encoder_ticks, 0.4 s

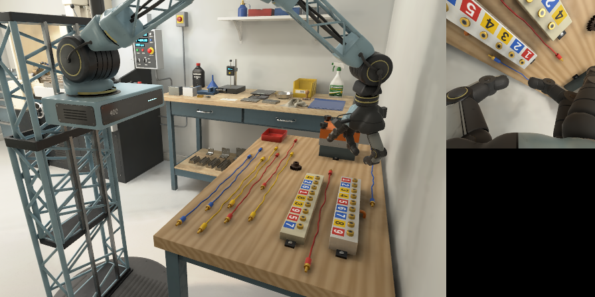R joints 7 58 29 76 -20 45 -100, 879 183 1007, 7 19 -98, -53 84 12, 35, tips 0 -34 158, 30 125 157, 0 24 160, -30 125 157. Torso joints 649. Base. Camera 775 -762 1350, -32 88 -35, 94 34 0
2133,2709,2380,2913,1817,2565,906,35,0,-34,158,30,125,157,0,24,160,-30,125,157,649,0,0,2048

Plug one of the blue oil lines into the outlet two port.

2090,2811,2397,2776,1805,2591,851,26,0,-27,158,30,125,157,0,23,160,-30,125,157,649,0,0,2048
